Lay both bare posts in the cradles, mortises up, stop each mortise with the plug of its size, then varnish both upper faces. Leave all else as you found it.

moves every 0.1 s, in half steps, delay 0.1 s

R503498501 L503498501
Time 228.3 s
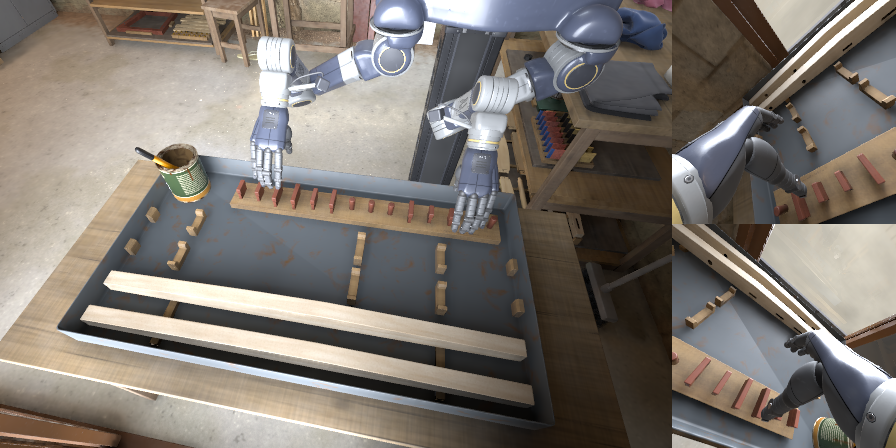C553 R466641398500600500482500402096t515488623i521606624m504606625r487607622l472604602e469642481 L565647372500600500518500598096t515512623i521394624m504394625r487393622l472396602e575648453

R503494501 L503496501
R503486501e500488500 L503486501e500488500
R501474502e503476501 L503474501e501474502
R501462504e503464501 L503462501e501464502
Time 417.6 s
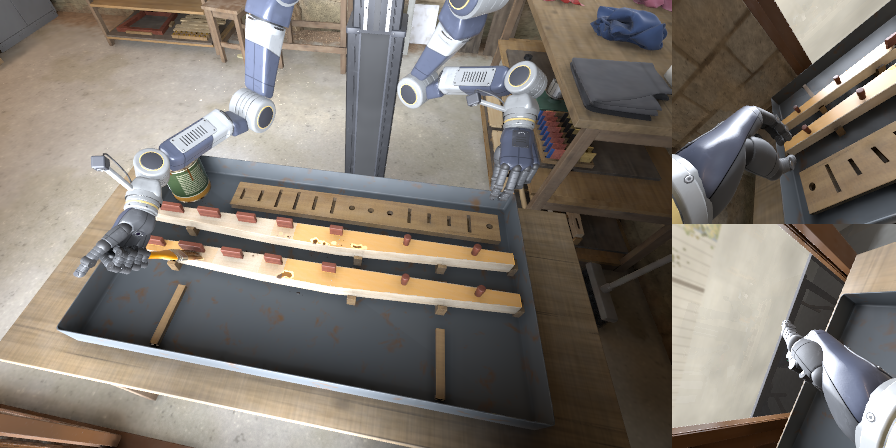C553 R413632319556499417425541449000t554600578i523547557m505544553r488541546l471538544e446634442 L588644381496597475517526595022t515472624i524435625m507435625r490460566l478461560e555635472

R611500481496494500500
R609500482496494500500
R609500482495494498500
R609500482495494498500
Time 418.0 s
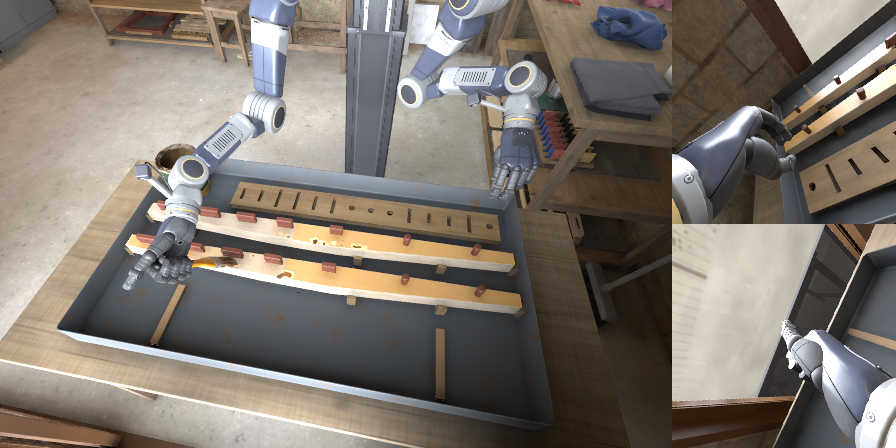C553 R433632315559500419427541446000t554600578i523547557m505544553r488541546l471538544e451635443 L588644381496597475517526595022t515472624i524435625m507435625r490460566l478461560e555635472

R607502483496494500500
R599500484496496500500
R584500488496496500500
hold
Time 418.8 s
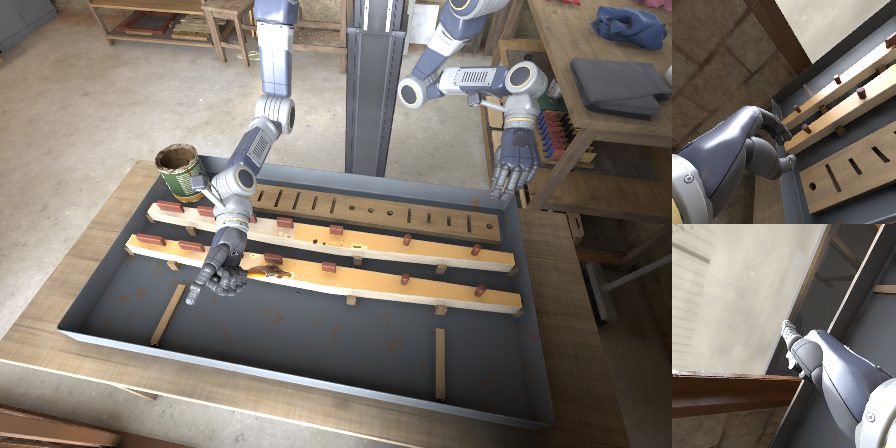C553 R456632311563499422429542443000t554600578i523547557m505544553r488541546l472538544e456636442 L588644381495597475517526595022t515472624i524435625m507435625r490460566l478461560e555635472

R399500522494506502500
R397498522494506502500
R396500525496504501500
R396500525497504503500
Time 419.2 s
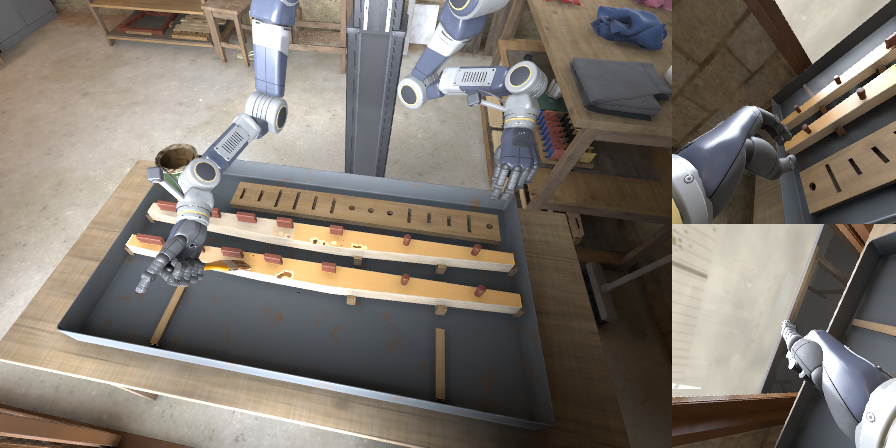C553 R433632315558498419427542446000t554600578i523547557m505544553r488541546l472538544e451636443 L588644381496597475517526595022t515472624i524435625m507435625r490460566l478461560e555636472

R395498523497506503500
R395498523496506501500
R398498524494504502500
R402500525497504503500
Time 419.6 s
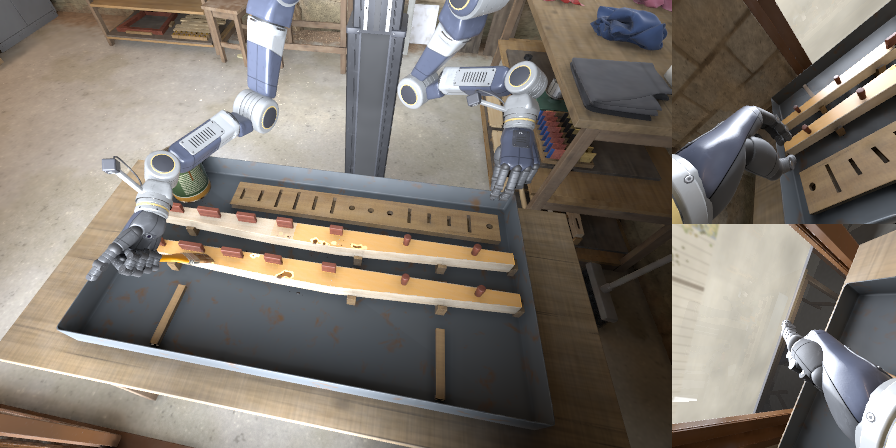C553 R410632319554498416424542450000t554600578i523547557m505544553r488541546l472538544e444633442 L588644381496597475517526595022t515472624i524435625m507435625r490460566l478461560e555636472

R409500522497504503500
R437498515497504503500e470486495
R467490509
R487466501
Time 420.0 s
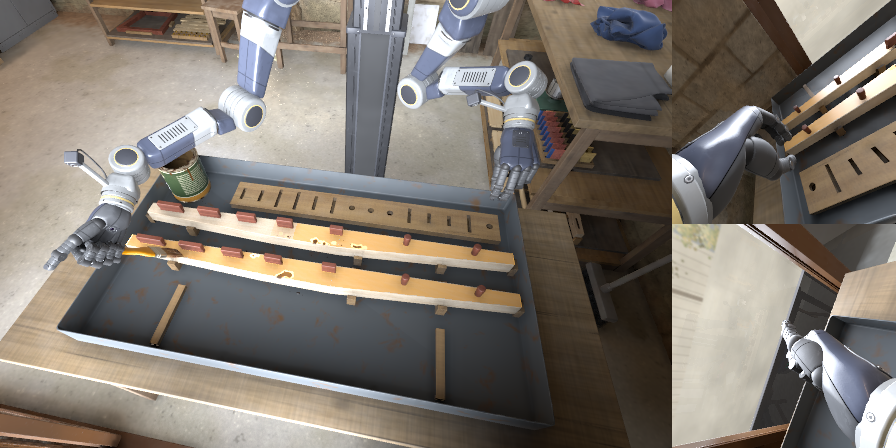C553 R392632323552498414422542453000t554600578i523547557m505544553r488541546l472538544e437630439 L588644381496597475517526595022t515472624i524435625m507435625r490460566l478461560e555636472

R497440497l500501499
R501424504494498502500
R505420517495498504500
R508420553492496507500
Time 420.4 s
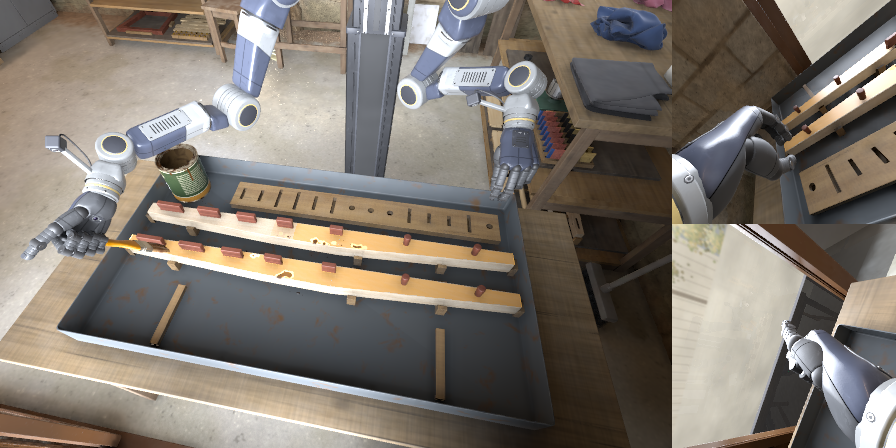C553 R390621323552497415422540451000t554600578i523546556m505544553r488541546l471539544e434628439 L588644381496597475517526595022t515472624i524435625m507435625r490460566l478461560e555636472

R511424592489492509500
R515436621486490512500
R516450636483488516500
R518466641481488516500
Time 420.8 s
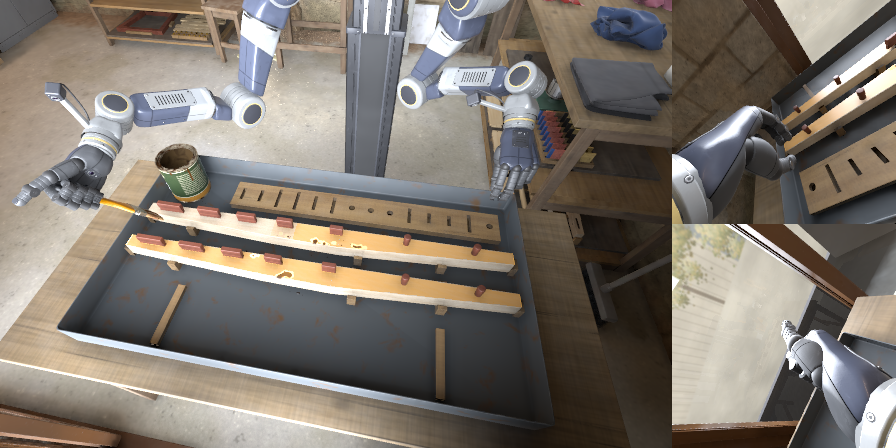C553 R392605341556495417422530446000t554600578i523546556m505544553r488541546l471539544e437633447 L588644381496597475517526595022t515472624i524435625m507435625r490460566l478461560e555636472

R519480643480488515500
R517486644482486514500
R517486644483486516500
R517488642483488516500
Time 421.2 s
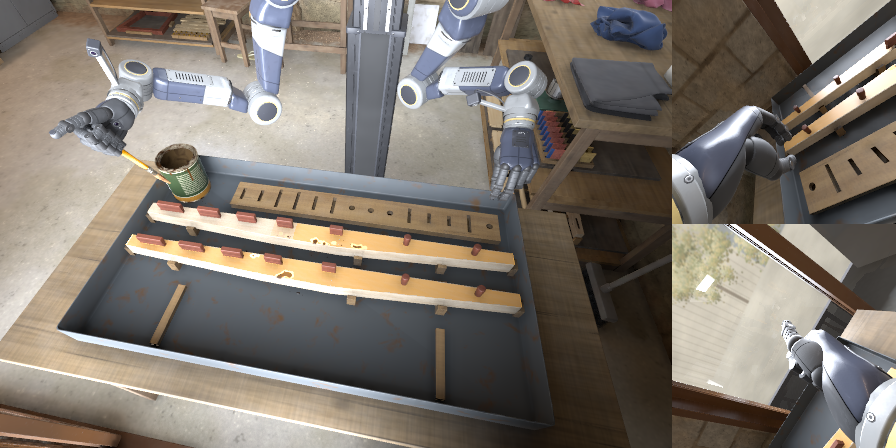C553 R396599373563491423424514436000t554600578i523546556m505544553r488541546l471539544e447638458 L588644381496597475517526595022t515472624i524435625m507435625r490460566l478461560e555636472

R515492634483488516500
R513496601486490512500e507502519
R508496563491492506500
R504498531
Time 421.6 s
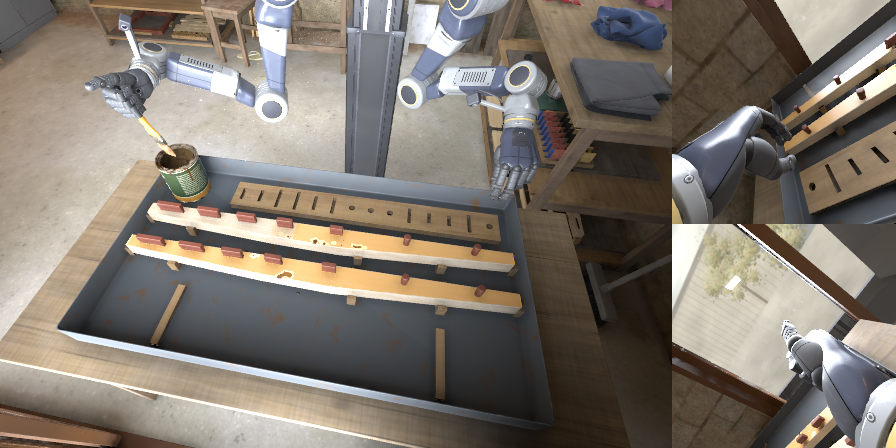C553 R399598400569490428428498431000t554600578i523546556m505544553r488541546l471539544e452640463 L588644381496597475517526595022t515472624i524435625m507435625r490460566l478461560e555636472

R502500510498498501500
hold
R501498502
hold
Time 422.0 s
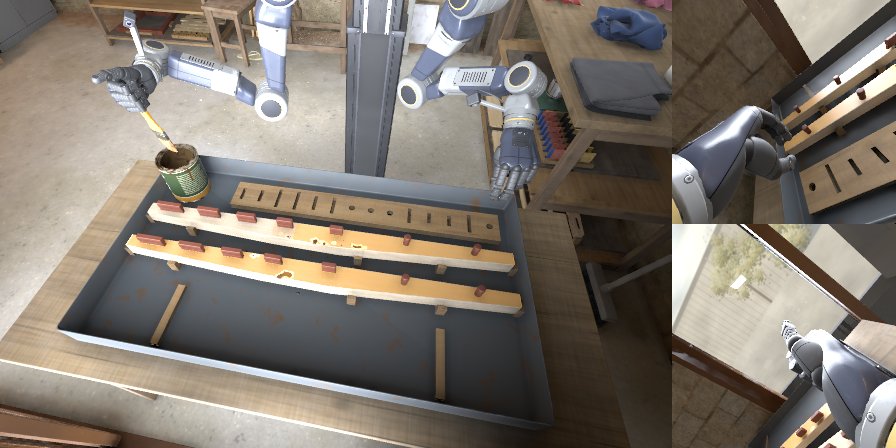C553 R400598404570489430429497429000t554600578i523546556m505544553r488541546l471539544e452640463 L588644381496597475517526595022t515472624i524435625m507435625r490460566l478461560e555636472

hold
R501520502
R503544503
R507574506
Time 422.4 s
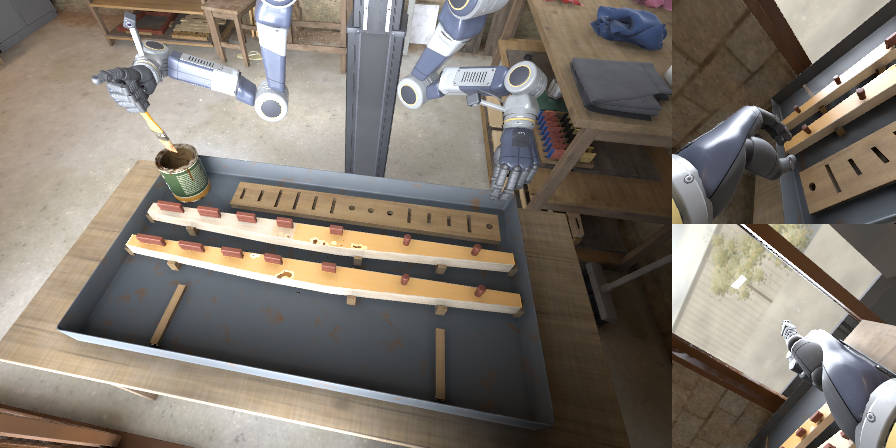C553 R400599404571489430429496429000t554600578i523546556m505544553r488541546l471539544e453640463 L588644381496597475517526595022t515472624i524435625m507435625r490460566l478461560e555636472

R509598505
R510610504
R509606505
R507578506
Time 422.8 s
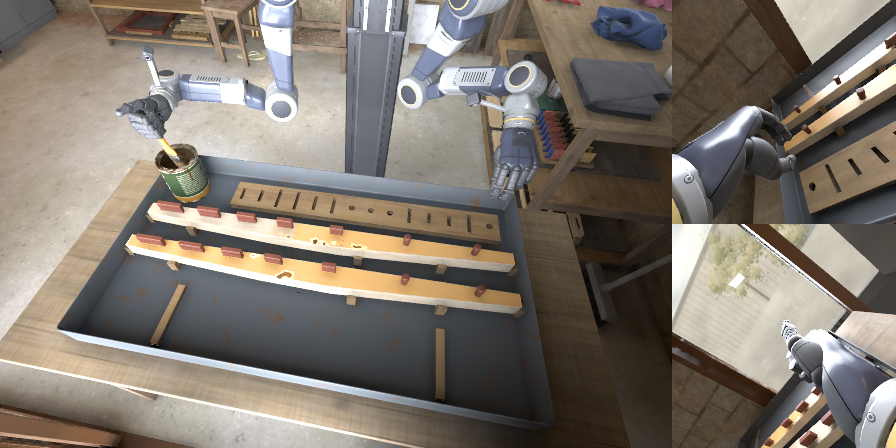C553 R401620405570489430429496429000t554600578i523546556m505544553r488541546l471539544e460641464 L588644381496597475517526595022t515472624i524435625m507435625r490460566l478461560e555636472

R506542504
R503498501
R499458498
R495418498
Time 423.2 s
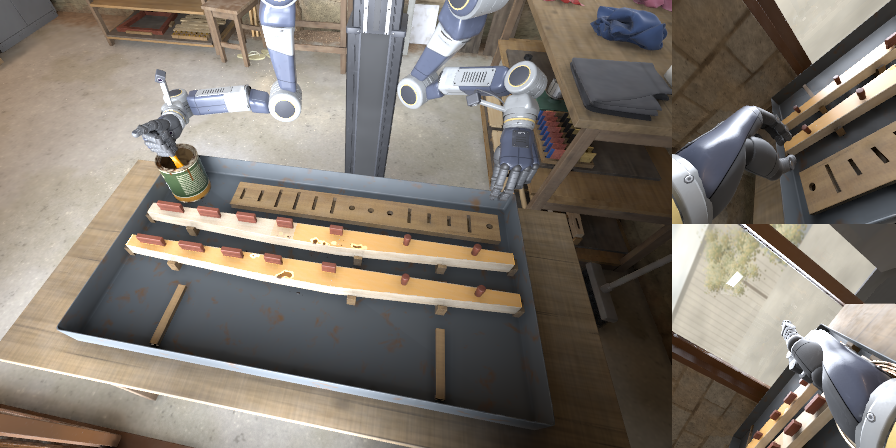C553 R402630405571489430429496429000t554600578i523546556m505544553r488541546l471539544e461641465 L588644381496597475517526595022t515472624i524435625m507435625r490460566l478461560e555636472

R494394496
R495386493
R495394487502500499500
R495424467505504496500
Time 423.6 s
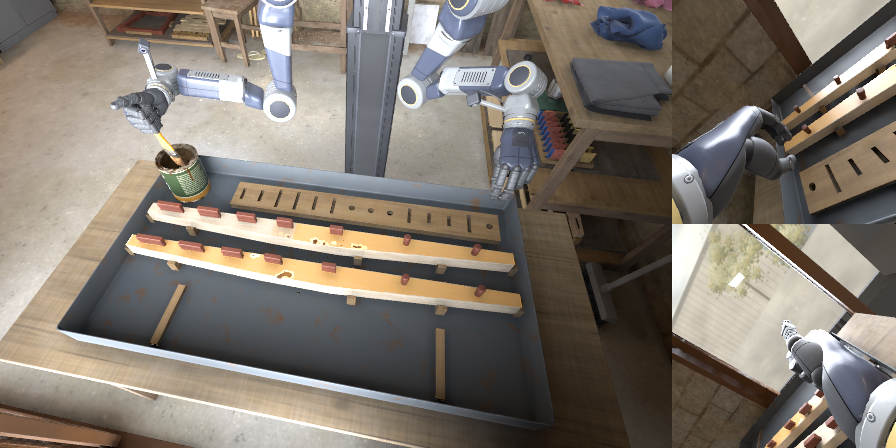C553 R401609404571489430429497429000t554600578i523546556m505544553r488541546l471539544e457640464 L588644381496597475517526595022t515472624i524435625m507435625r490460566l478461560e555636472

R499458444510506492500
R500486416514510486500
R501504392517514482500
R502516376521514483500e488496492
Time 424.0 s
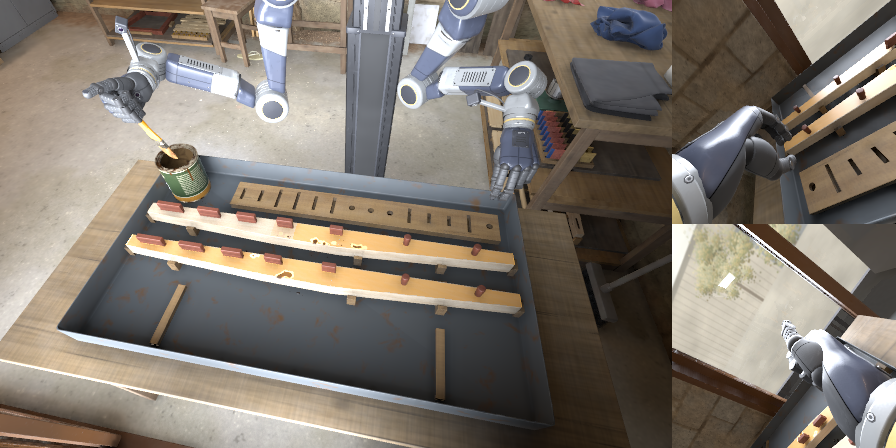C553 R400598391567490426426506433000t554600578i523546556m505544553r488541546l471539544e452639462 L588644381496597475517526595022t515472624i524435625m507435625r490460566l478461560e555636472

R500526373523516482500
R498544378522516480500
R500558388520516481500
R501568411518514486500
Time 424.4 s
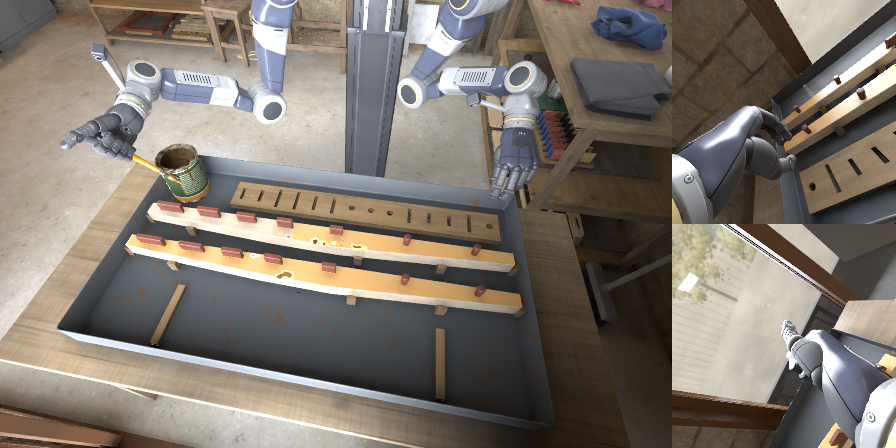C553 R399604363558494419423527443000t554600578i523546556m505544553r488541546l471539544e448638458 L588644381496597475517526595022t515472624i524435625m507435625r490460566l478461560e555635472

R501570437513510490500
R501552465509506494500
R501532487
R501516497
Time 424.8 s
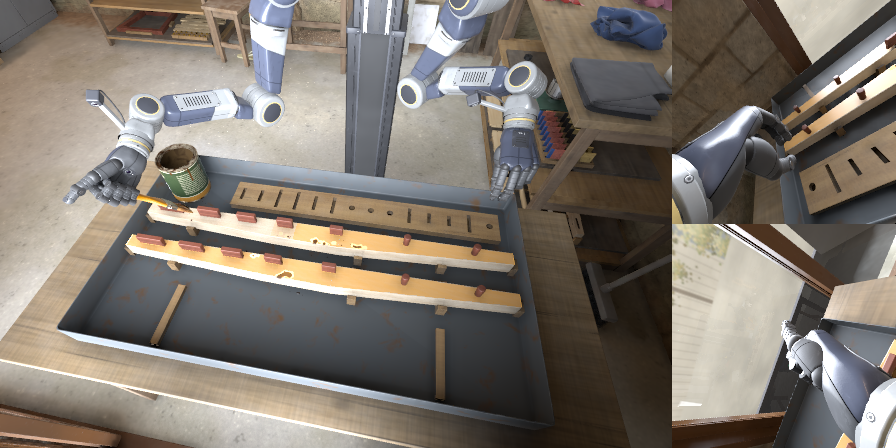C553 R399618347552497414422539452000t554600578i523546556m505544553r488541546l471539544e447637455 L588644381496597475517526595022t515472624i524435625m507435625r490460566l478461560e555635472

hold
hold
hold
R500508506
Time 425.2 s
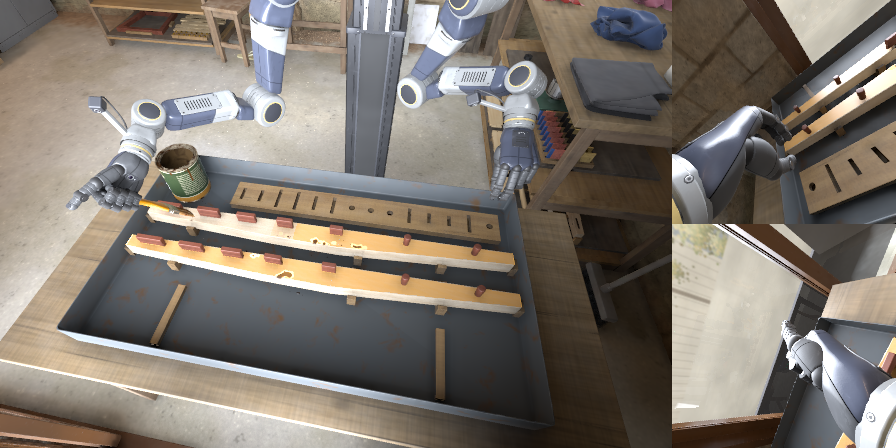C553 R399620347551498414421539452000t554600578i523546556m505544553r488541546l471539544e448638455 L588644381496597475517526595022t515472624i524435625m507435625r490460566l478461560e555635472

R502522510500502500500
R503536512
R503542514501502497500
R500534511
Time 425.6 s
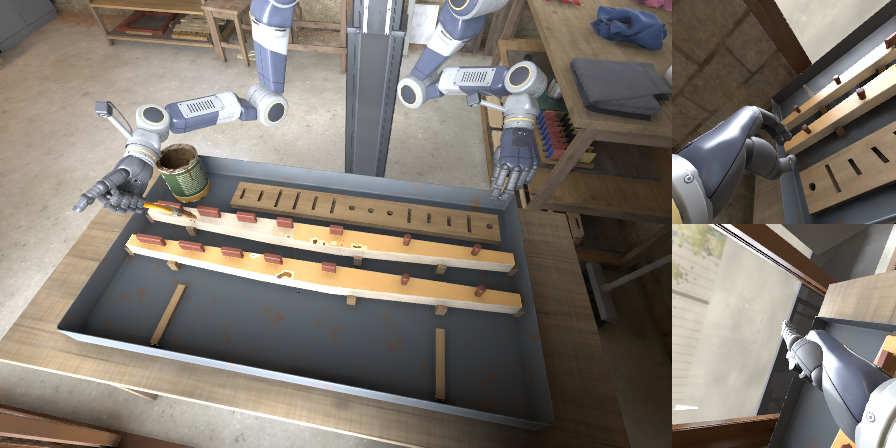C553 R399625348551498414421539453000t554600578i523546556m505544553r488541546l471539544e450638456 L588644381496597475517526595022t515472624i524435625m507435625r490460566l478461560e555635472

R498522505
R484514502
R465508503500502500500
R437504510500504500500
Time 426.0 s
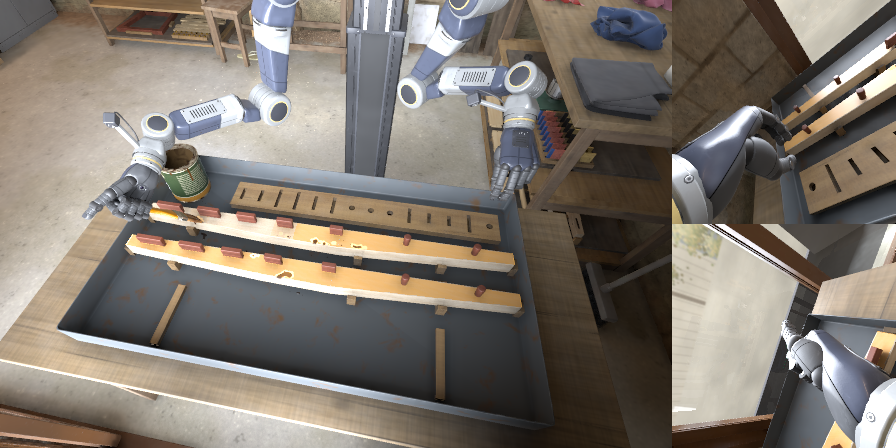C553 R397631349550498413421540454000t554600578i523546556m505544553r488541546l472539544e451639457 L588644381496597475517526595022t515472624i524435625m507435625r490460566l478461560e555635472

R417502519499504503500
R408502522499504503500
R411500521498504501500e445480488
R421500519496504501500
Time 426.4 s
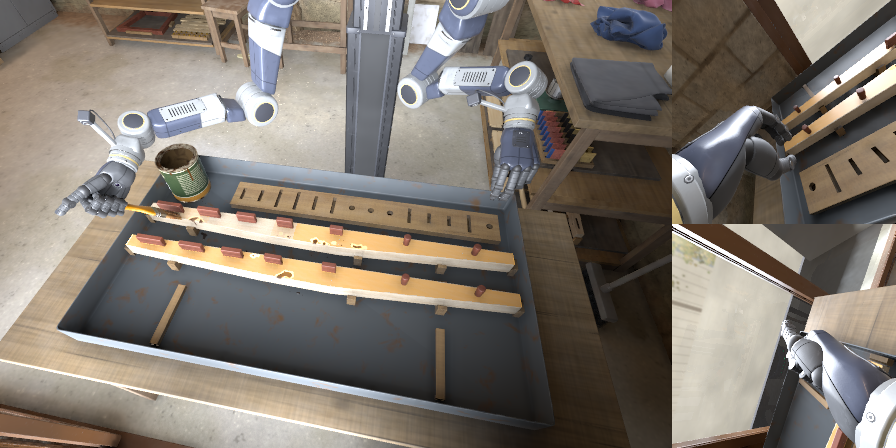C553 R380632352547499412420541457000t554600578i523546557m505544553r488541546l472538544e442635453 L588644381496597475517526595022t515472624i524435625m507435625r490460566l478461560e555635472

R441500515497504503500
R483500507
R521500498
R542500492498498501500
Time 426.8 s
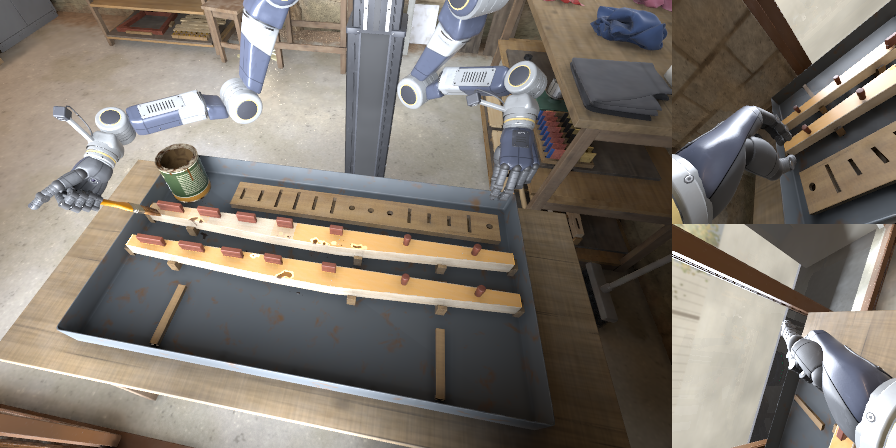C553 R368631355544498410418541459000t554600578i523547557m505544553r488541546l472538544e434632451 L588644381496597475517526595022t515472624i524435625m507435625r490460566l478461560e555636472

R540500492498496501500
R503500501496498501500
R467502509496502500500
R467500509
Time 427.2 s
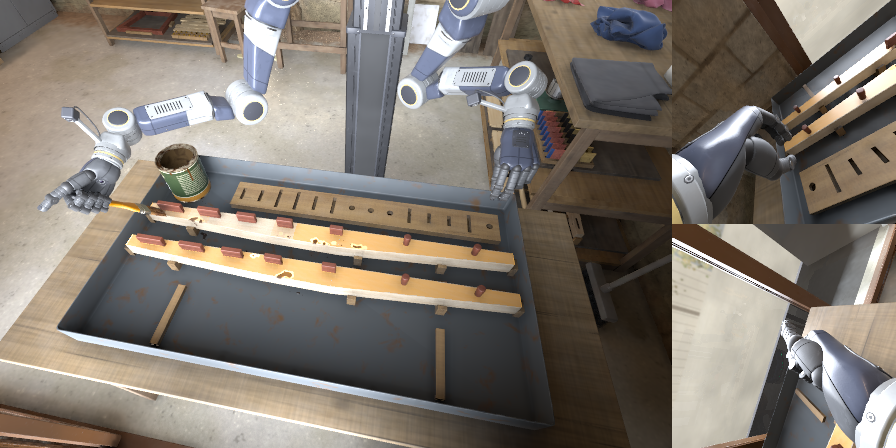C553 R372632354546499411419540458000t554600578i523547557m505544553r488541546l472539544e437633452 L588644381496597475517526595022t515472624i524435625m507435625r490460566l478461560e555636472

R493500503
R535498495496498501500
R570500487496496501500
R592502482498494501500
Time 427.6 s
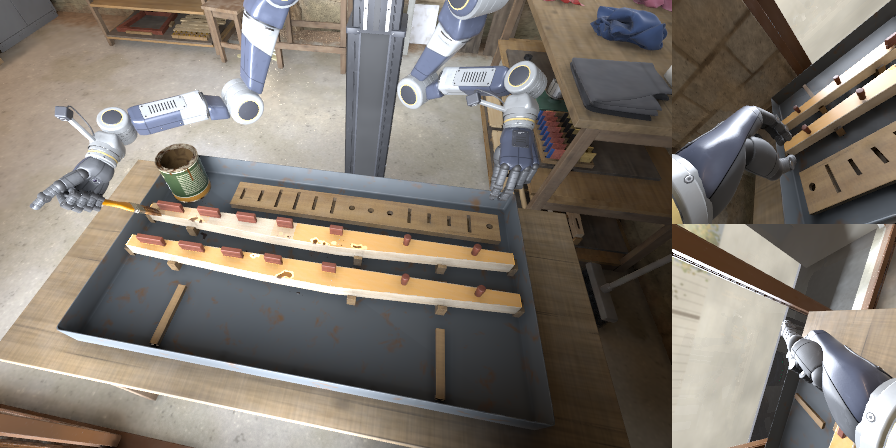C553 R370631354545498411419541458000t554600578i523547557m505544553r488541546l472539544e436633451 L588644381496597475517526595022t515472624i524435625m507435625r490460566l478461560e555636472

R600504481497494499500
R600500481496494500500
R602500480496494500500
R600500481496494500500
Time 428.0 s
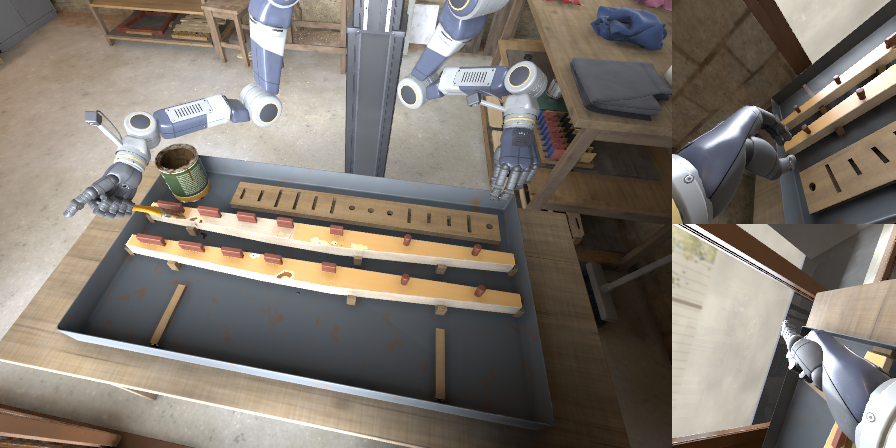C553 R390631350549499413420541455000t554600578i523547557m505544553r488541546l472539544e447638455 L588644381496597475517526595022t515472624i524435625m507435625r490460566l478461560e555636472

R600500481497494499500
R602500480497494499500
R600498481496494500500
R600498481
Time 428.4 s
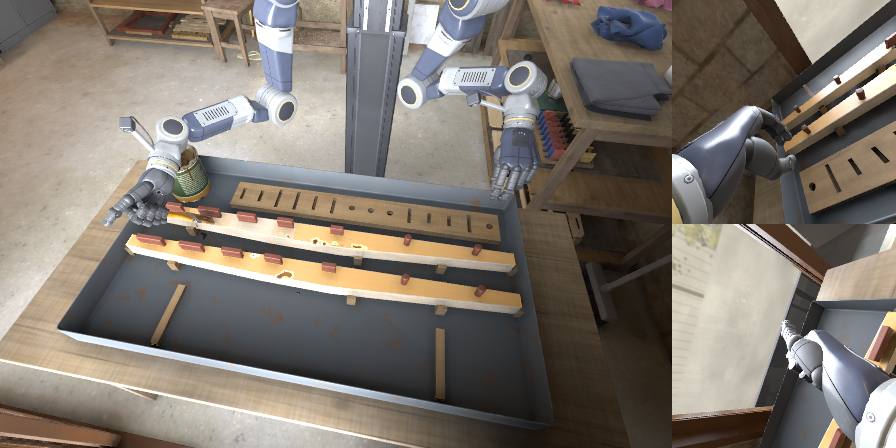C553 R411632346553500415422541452000t554600578i523547557m505544553r488541546l472539544e456640459 L588644381496597475517526595022t515472624i524435625m507435625r490460566l478461560e555636472

R600498481496496500500
R600498481496494500500
R600498481497494499500
R601498483497494499500
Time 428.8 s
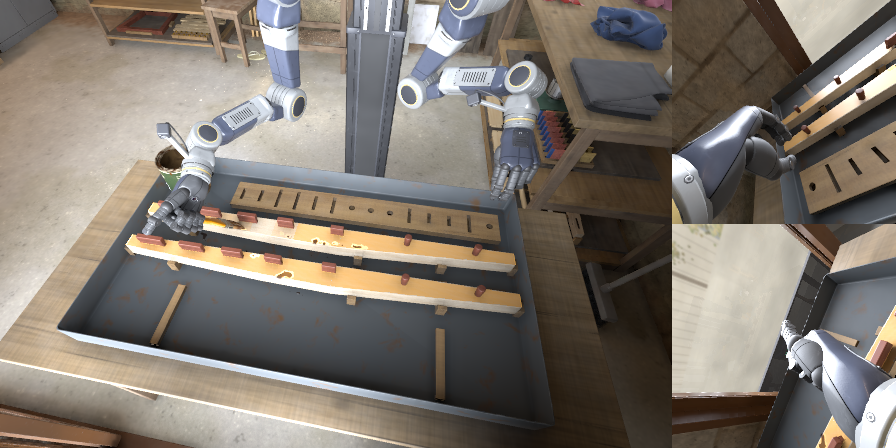C553 R432631342556499417424540449000t554600578i523547557m505544553r488541546l472539544e462641464 L588644381496597475517526595022t515472624i524435625m507435625r490460566l478461560e555636472

R601498483496494500500
R601498483496494500500
R597498484497494497500
R583498486497496497500
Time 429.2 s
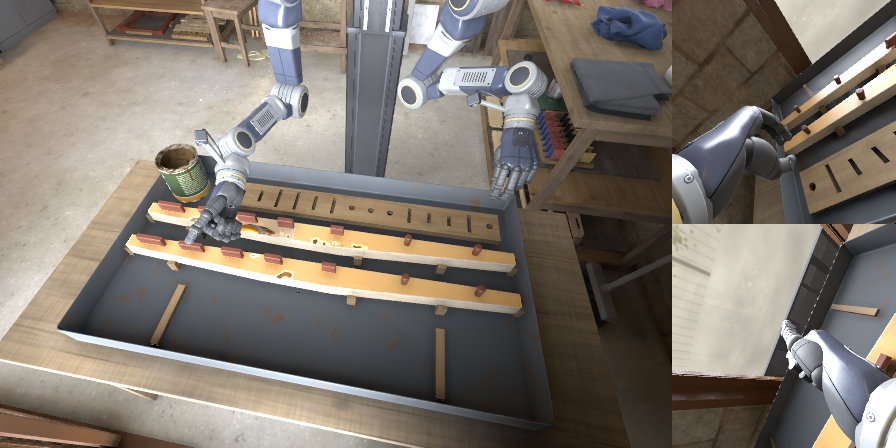C553 R453631337559500419426540446000t554600578i523547557m505544553r488541546l472539544e464641466 L588644381496597475517526595022t515472624i524435625m507435625r490460566l478461560e555636472

R563498490496496500500
R523498499496498500500
R481498507497502499500
R444498516497504499500
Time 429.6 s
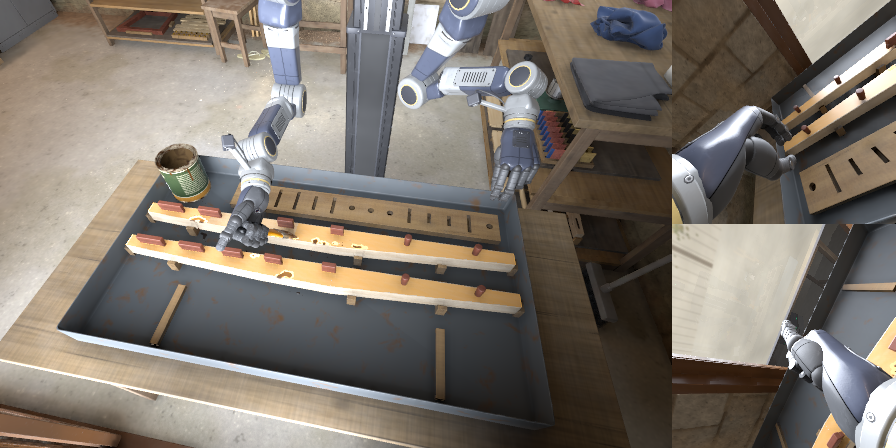C553 R465631335561499421428540444000t554600578i523547557m505544553r488541546l472539544e464641465 L588644381496597475517526595022t515472624i524435625m507435625r490460566l478461560e555636472

R419498520496504500500
R411498521496504501500
R409498520498506501500
R407500520498506501500
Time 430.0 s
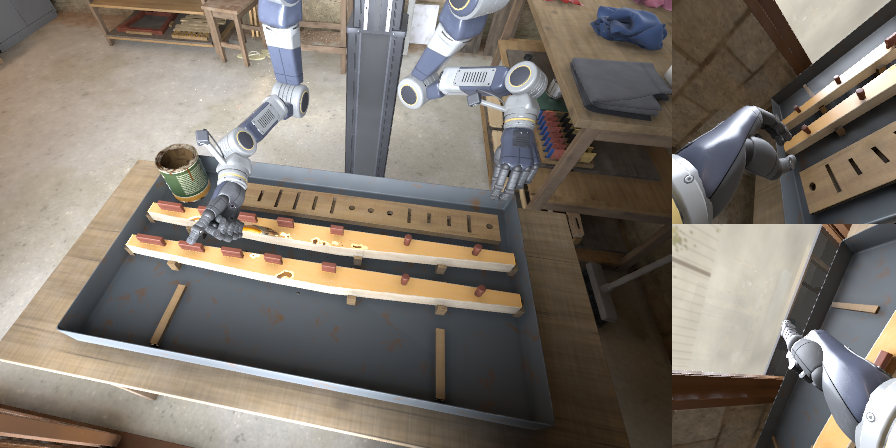C553 R446631339558499418426541447000t554600578i523546557m505544553r488541546l472539544e464641465 L588644381496597475517526595022t515472624i524435625m507435625r490460566l478461560e555636472

R407500520496504501500
R407498520496504501500e478498487
R407498520498504501500
R408500522499506503500
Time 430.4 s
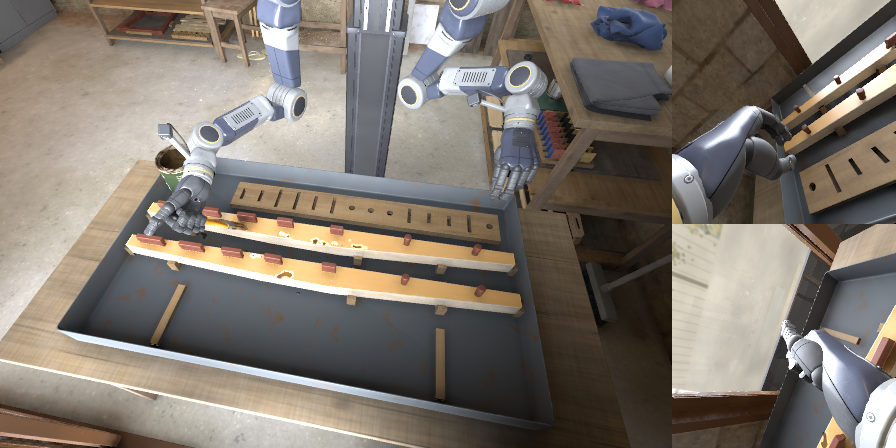C553 R427631342555498416424541449000t554600578i523546557m505544553r488541546l472539544e461641463 L588644381496597475517526595022t515472624i524435625m507435625r490460566l478461560e555636472

R409500522497506503500
R408498522496504501500
R411500521498504501500
R427500517499504503500
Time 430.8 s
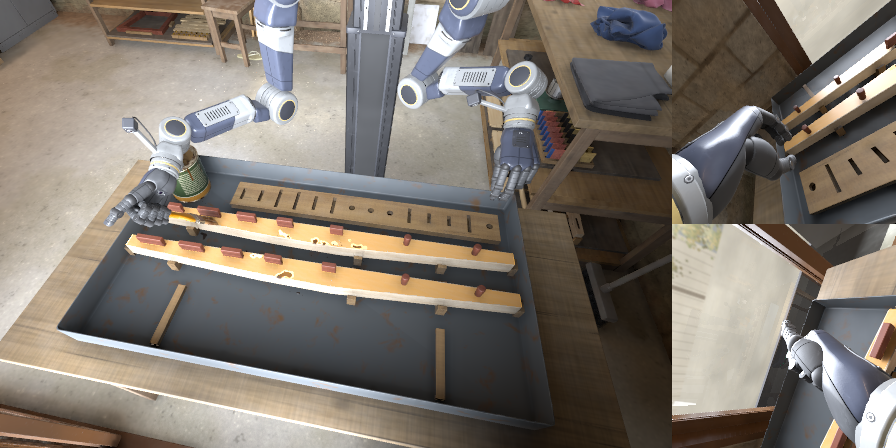C553 R407631347551498414422541453000t554600578i523546557m505544553r488541546l472539544e454640459 L588644381496597475517526595022t515472624i524435625m507435625r490460566l478461560e555636472

R446498511
R472488505496502501500
R492474501
R500450496
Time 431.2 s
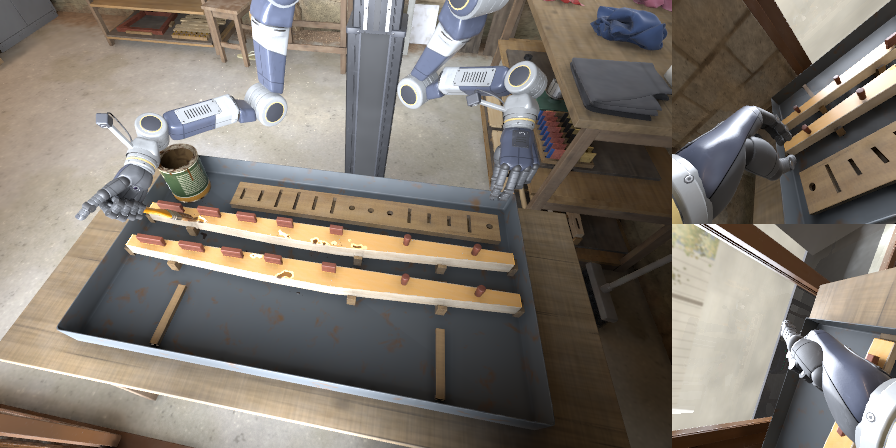C553 R394631349549498413421541455000t554600578i523546557m505544553r488541546l472539544e449638456 L588644381496597475517526595022t515472624i524435625m507435625r490460566l478461560e555636472

R502430495
R504424511495496504500
R504424537492494507500
R507422577486492512500
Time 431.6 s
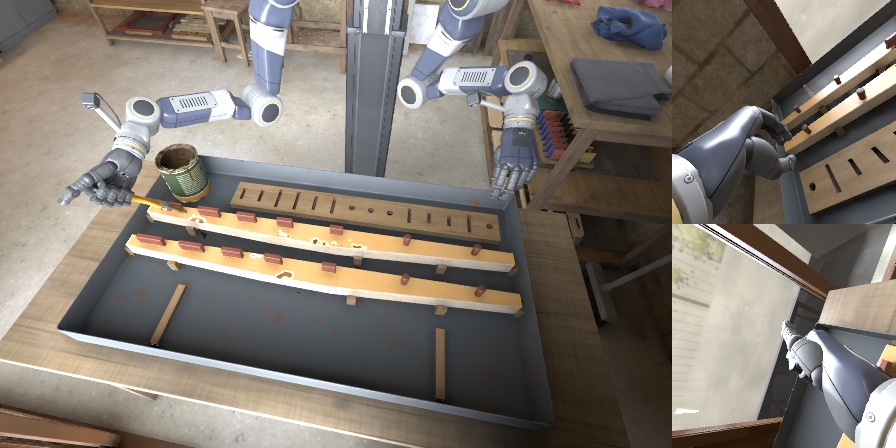C553 R394617349550497413421539453000t554600578i523546556m505544553r488541546l472539544e446637454 L588644381496597475517526595022t515472624i524435625m507435625r490460566l478461560e555636472

R513422611479488517500
R514436635474484521500
R514454647473482524500
R515470645475482523500
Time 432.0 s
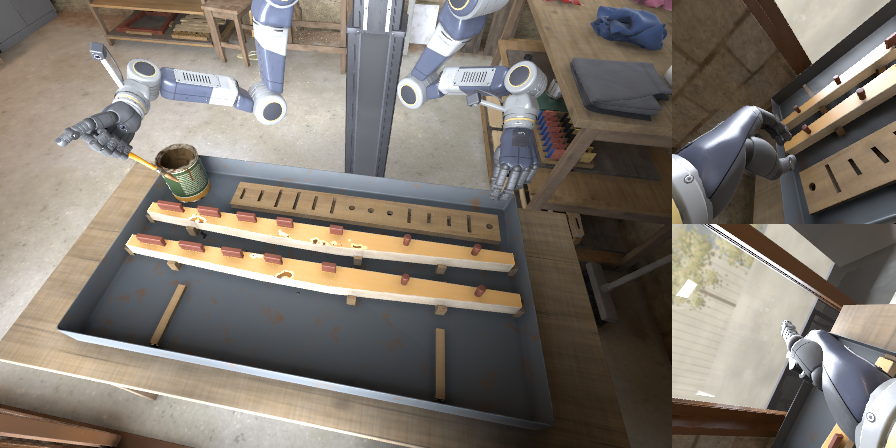C553 R396601372557492418421522443000t554600578i523546556m505544553r488541546l472539544e450639459 L588644381496597475517526595022t515472624i524435625m507435625r490460566l478461560e555636472

R513482633476484521500
R510490599481488516500
R507496564487490512500
R504498531
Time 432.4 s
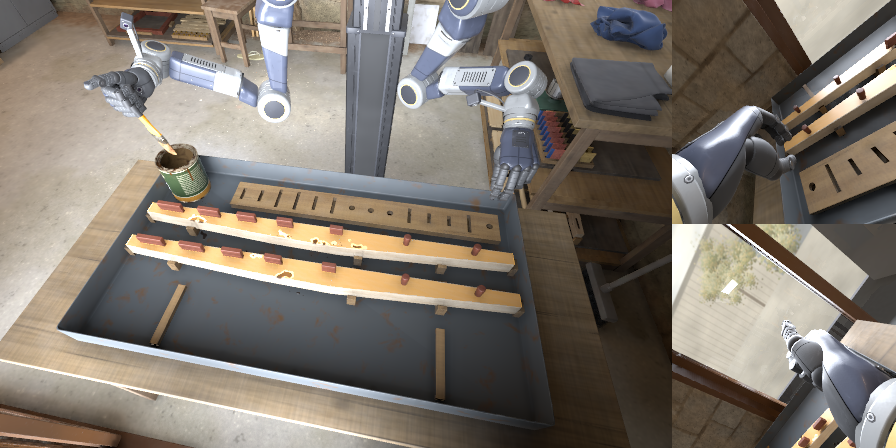C553 R399597400566489426426499433000t554600578i523546556m505544553r488541546l472539544e454640463 L588644381496597475517526595022t515472624i524435625m507435625r490460566l478461560e555636472

Re497500508
hold
R501498502
hold
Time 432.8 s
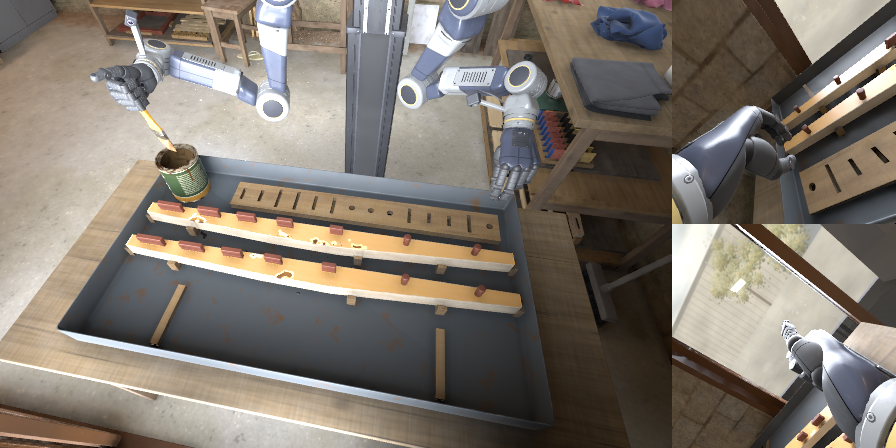C553 R400597404569488428427496431000t554600578i523546556m505544553r488541546l472539544e453640464 L588644381496597475517526595022t515472624i524435625m507435625r490460566l478461560e555636472

hold
hold
hold
hold
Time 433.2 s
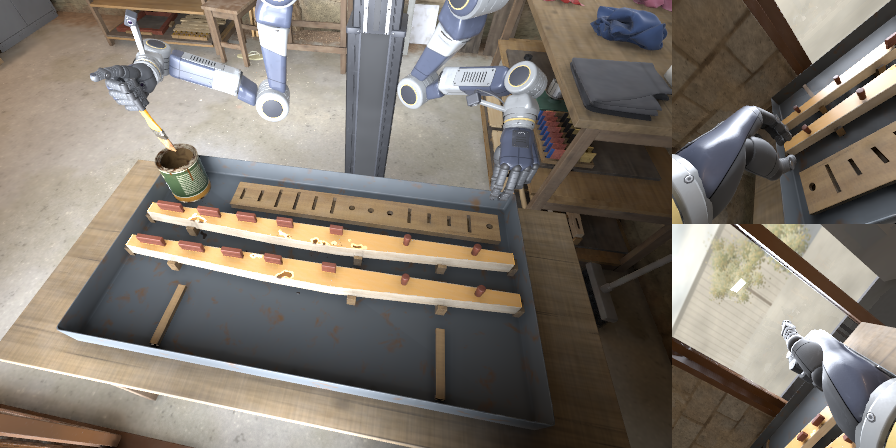C553 R400597404569488428428496431000t554600578i523546556m505544553r488541546l472539544e453640464 L588644381496597475517526595022t515472624i524435625m507435625r490460566l478461560e555636472

hold
hold
hold
hold
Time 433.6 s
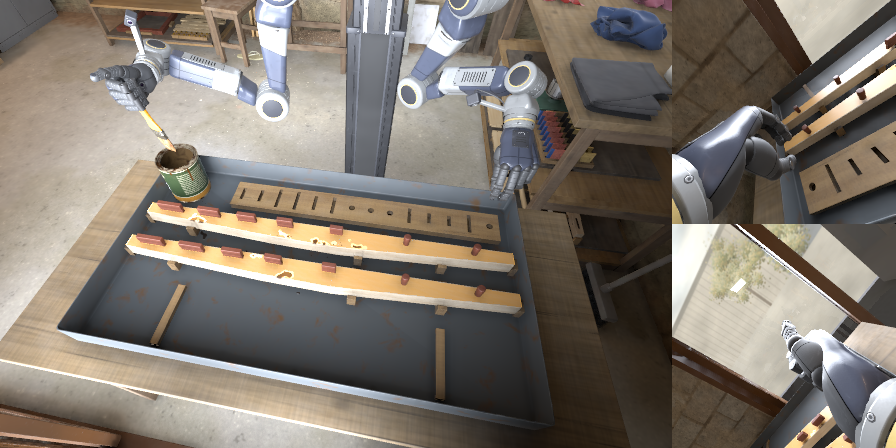C553 R400597403569488428428496431000t554600578i523546556m505544553r488541546l472539544e453640464 L588644381496597475517526595022t515472624i524435625m507435625r490460566l478461560e555636472

hold
hold
hold
hold
